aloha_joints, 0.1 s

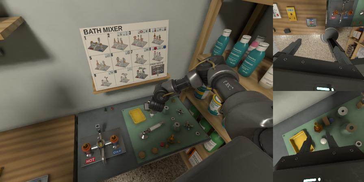R joints 79 43 -122 96 -39 -45 -22, 575 -379 83, 52 -22 -82, -38 -92 0, 48. L joints 152 36 -123 123 -71 45 147, 400 271 531, 0 0 -100, -39 -92 0, 110. Torso joints 929. Base. Head -27 43. Camera 124 -38 766, 65 -33 -69, -46 -89 0
[2.658, 0.637, -2.142, 2.148, -1.243, 0.778, 2.559, 1.00, 1.376, 0.748, -2.131, 1.681, -0.677, -0.786, -0.386, 0.44, 0.929, 0.000, 0.000, 0.000, -0.476, 0.757]

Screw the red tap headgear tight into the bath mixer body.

[2.657, 0.636, -2.143, 2.145, -1.243, 0.778, 2.557, 1.00, 1.352, 0.728, -2.133, 1.620, -0.641, -0.763, -0.411, 0.44, 0.929, 0.000, 0.000, 0.000, -0.474, 0.758]
